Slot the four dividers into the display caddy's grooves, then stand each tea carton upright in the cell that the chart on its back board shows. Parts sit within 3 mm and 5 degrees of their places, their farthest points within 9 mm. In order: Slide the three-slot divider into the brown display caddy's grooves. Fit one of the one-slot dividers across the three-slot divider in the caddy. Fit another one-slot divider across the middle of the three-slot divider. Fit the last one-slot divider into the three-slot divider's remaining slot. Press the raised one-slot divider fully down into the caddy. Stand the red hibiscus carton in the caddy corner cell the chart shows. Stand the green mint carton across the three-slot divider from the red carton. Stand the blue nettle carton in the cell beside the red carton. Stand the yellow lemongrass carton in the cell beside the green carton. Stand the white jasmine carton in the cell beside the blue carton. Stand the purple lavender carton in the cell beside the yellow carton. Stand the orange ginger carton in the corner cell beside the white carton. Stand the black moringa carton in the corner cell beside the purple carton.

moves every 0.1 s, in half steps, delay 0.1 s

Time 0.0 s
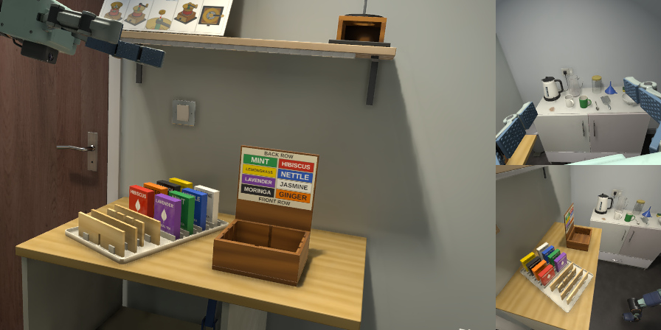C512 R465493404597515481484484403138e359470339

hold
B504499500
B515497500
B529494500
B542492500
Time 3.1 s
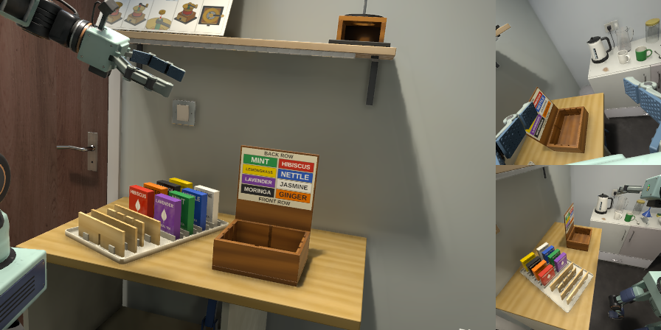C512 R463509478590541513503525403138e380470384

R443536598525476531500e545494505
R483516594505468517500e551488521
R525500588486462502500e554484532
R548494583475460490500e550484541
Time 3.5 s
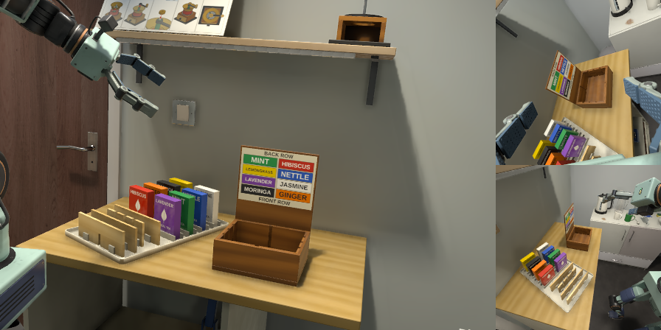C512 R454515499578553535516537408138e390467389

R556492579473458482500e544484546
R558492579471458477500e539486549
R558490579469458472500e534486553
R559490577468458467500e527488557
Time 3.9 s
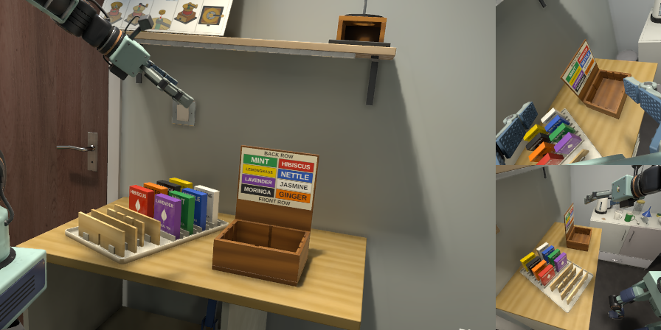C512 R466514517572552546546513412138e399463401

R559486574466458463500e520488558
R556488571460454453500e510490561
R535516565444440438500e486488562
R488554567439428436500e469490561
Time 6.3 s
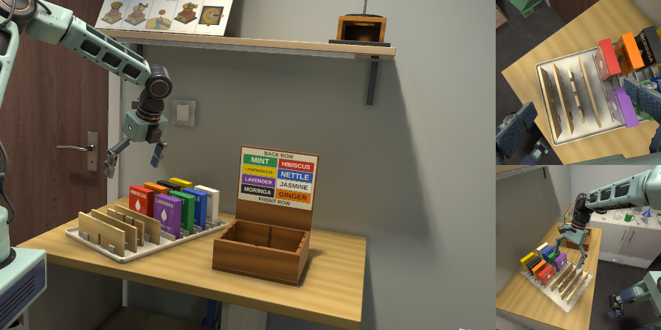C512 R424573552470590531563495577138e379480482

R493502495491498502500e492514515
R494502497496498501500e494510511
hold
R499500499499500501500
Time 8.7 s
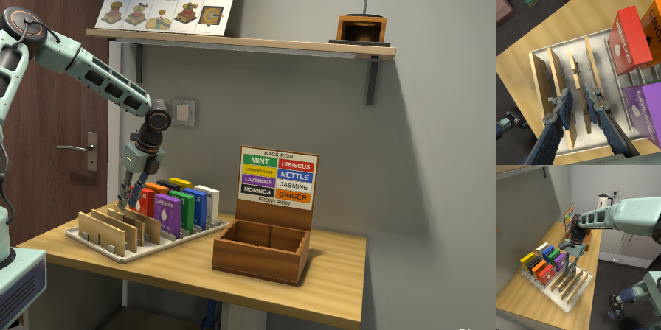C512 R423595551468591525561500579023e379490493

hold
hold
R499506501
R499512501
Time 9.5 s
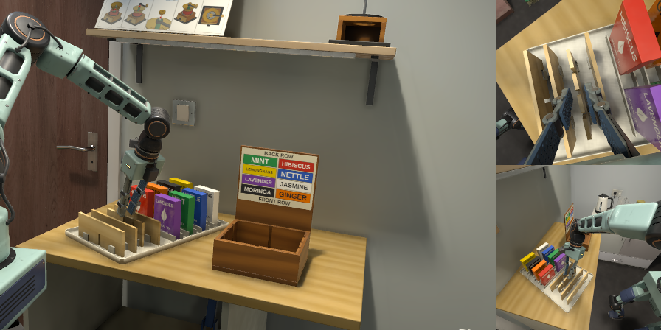C512 R422601552468591525561500579023e379492495

R499526501
R499516501
hold
hold
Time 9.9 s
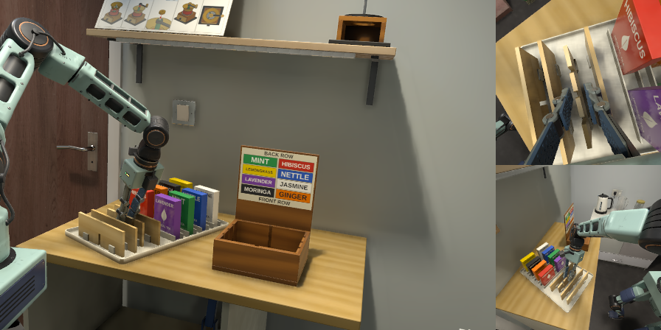C512 R422606552468591525561500579023e380495497

R500500500501500501476
hold
hold
hold
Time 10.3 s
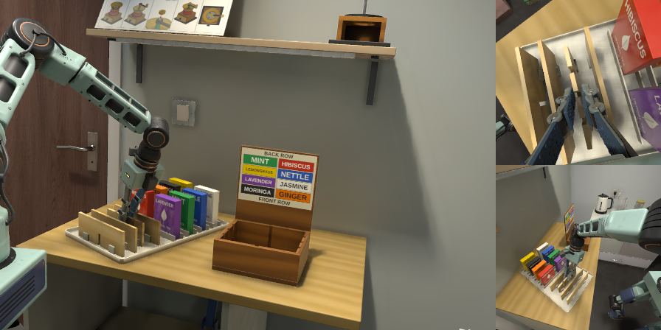C512 R422606552467591526561500579007e380495497

hold
hold
R500498500
R500486500
R500470500e489488491
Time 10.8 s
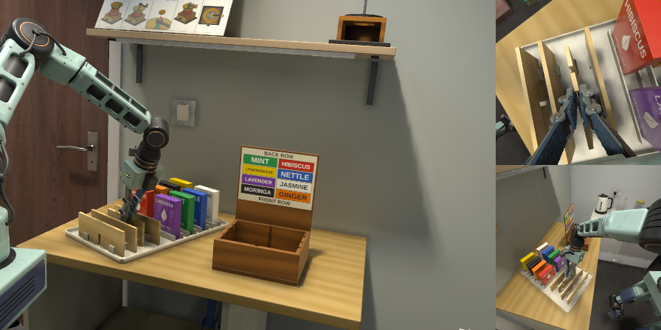C512 R422605552467591526561500579006e380494497

R503450500
R507438499500502500500
R529430487500510500500
R554434473500518500500
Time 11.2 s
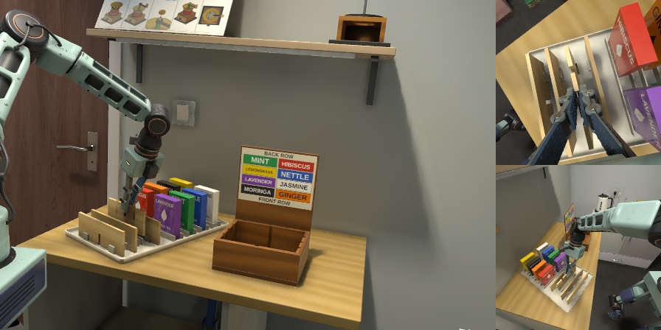C512 R423594552468591526562500578006e379489492

R573446461500528500500
R582462453497534500500e519486485
R586476449497536500500e522494494
R590484448497538500500e527496497
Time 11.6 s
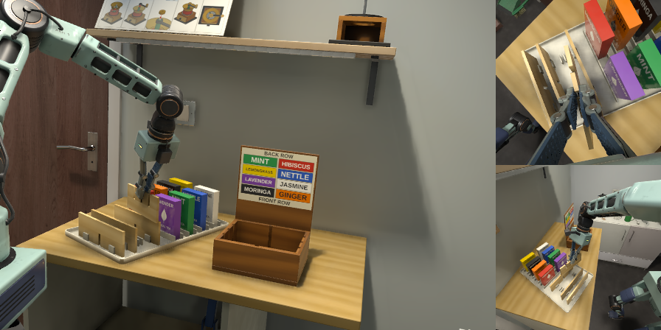C512 R440583543474591532578500563006e384485488

R595488449499538499500e533498500
R594494452499538499500e537504505
R598496457499538499500e541510509
R598498462497538500500e543516512
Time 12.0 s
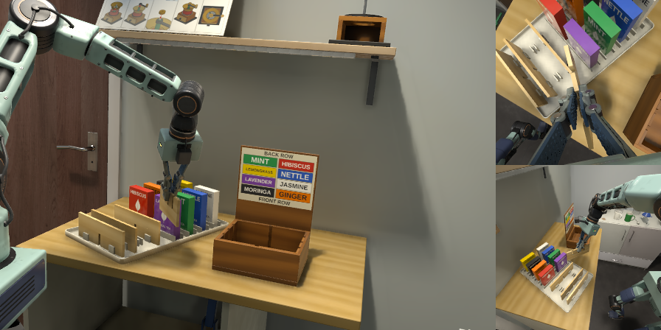C512 R461581532484592537593501537006e393485489

R599498470496538498500e546522515
R603498477497536497500e547526517
R606496485500536497500e551530518
R607496493500538497500
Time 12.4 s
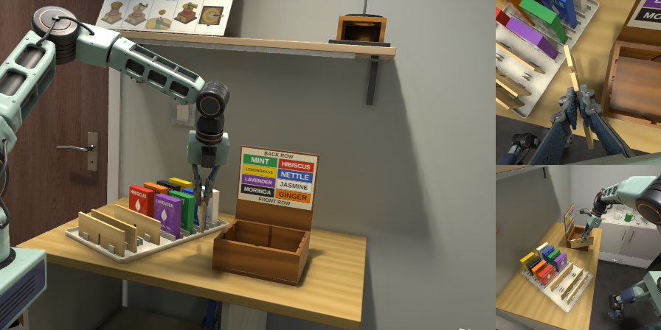C512 R483580526495593538599501510006e404491493

R605496500499538499500
R604498508499536499500
R601502514500532497500
R591506514500526497500
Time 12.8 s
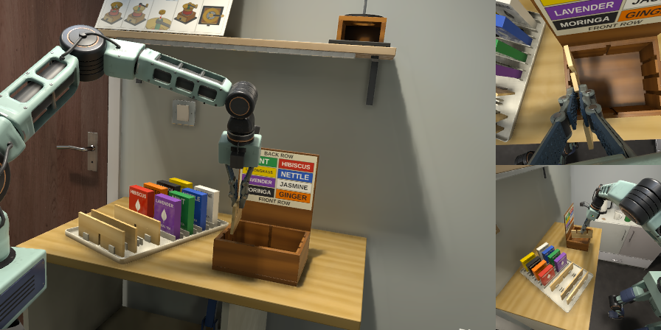C512 R504580526504593537599501485006e415498495

R566510508500514497500
R540512502500506497500
R517508501
hold
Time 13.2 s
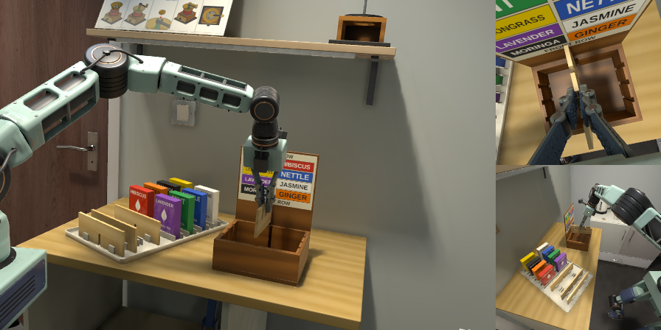C512 R519582528510593535596500473006e426505495

hold
hold
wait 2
R499502499
R500506497
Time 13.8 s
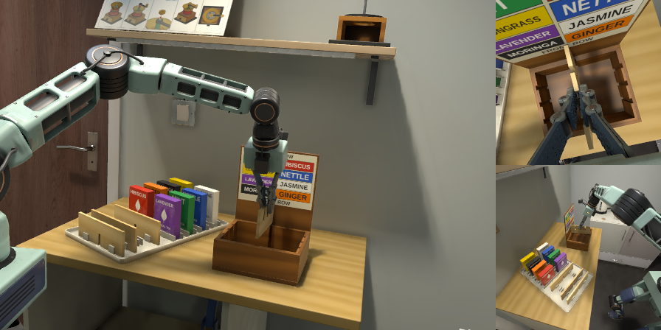C512 R519583528510593535596500473006e425505495

R500508497501500499500
R500510497
R500510497
R500510500e501508504
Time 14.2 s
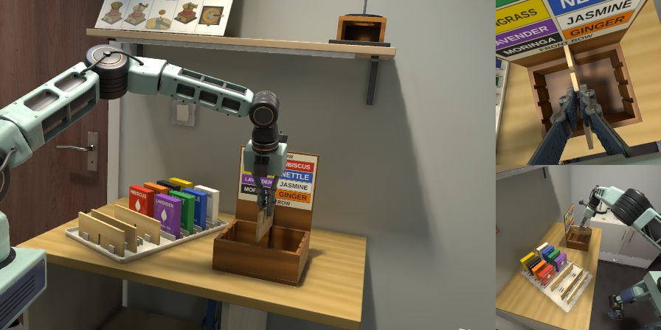C512 R519585527511593536596499473006e425505495

R501508501e501510504
R501504504e501508504
R501502501503500500500
R499504499506500497500
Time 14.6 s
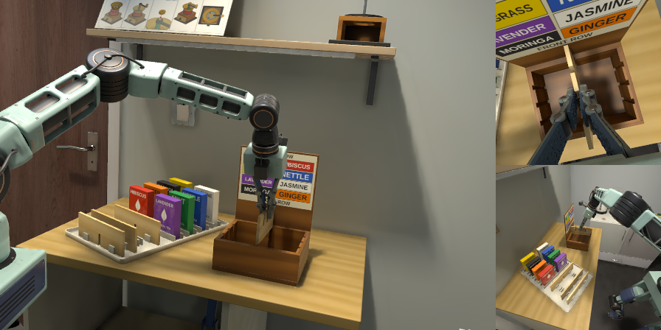C512 R519586528511593536596500473006e425507496

R499508496506500497500
R499508499504500499500
R500510500
R500510500
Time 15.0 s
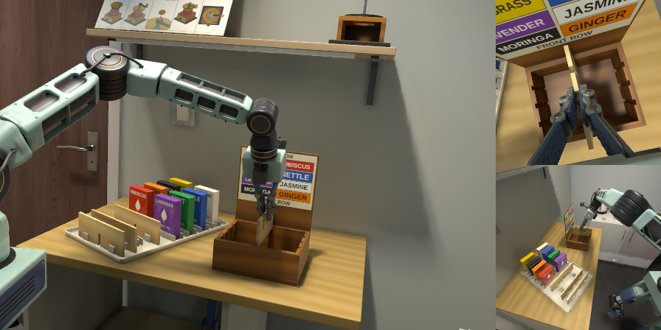C512 R519588527512591540596500473006e425506496

R500510500
hold
hold
hold
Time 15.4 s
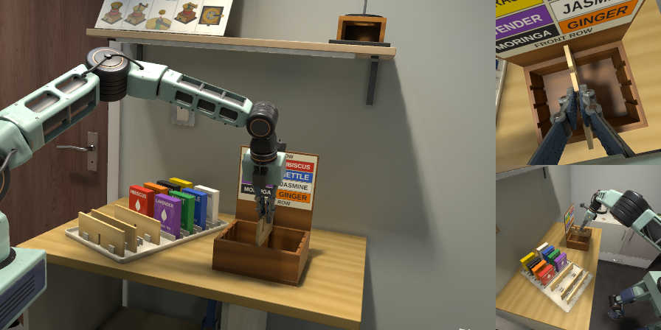C512 R519589527512591540596500473006e425506496

R500506500
R500514500
R500526500
R500534500
R500540500
